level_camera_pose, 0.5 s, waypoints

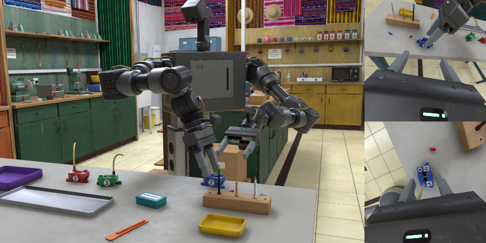R 78 302 1024, 32 92 -21, -52 -1 -86, 52. L 155 278 1129, -48 40 -78, -85 0 53, 80. Camera 347, 0 15 99, 100 2 0
R520576506532592479448499414052 L539570532452540422415500553080

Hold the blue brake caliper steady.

R518564507521597490466497406029 L537572529451540423416500554080
